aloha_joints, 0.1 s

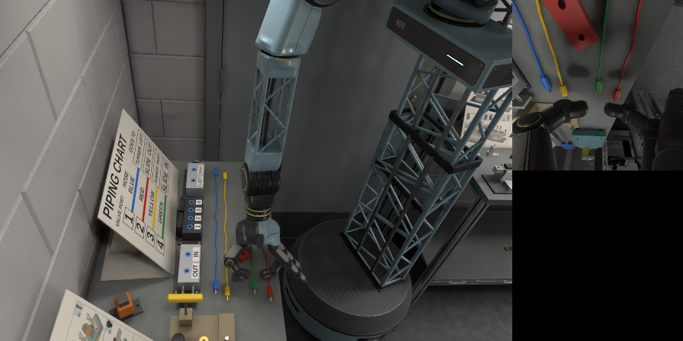R joints -7 81 7 93 106 17 100, 673 246 53, 12 41 -91, -95 30 0, 24, tips 0 -27 157, 30 121 160, 0 20 159, -30 121 160. Torso joints 955. Camera 958 721 955, -34 -65 -68, -92 38 9
[-0.124, 1.407, 0.119, 1.629, 1.848, 0.291, 1.743, 0.16, 0.000, -0.027, 0.157, 0.030, 0.121, 0.160, 0.000, 0.020, 0.159, -0.030, 0.121, 0.160, 0.955]

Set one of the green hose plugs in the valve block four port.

[-0.126, 1.414, 0.119, 1.626, 1.880, 0.291, 1.713, 0.16, 0.000, -0.025, 0.157, 0.030, 0.125, 0.156, 0.000, 0.023, 0.160, -0.030, 0.125, 0.156, 0.955]
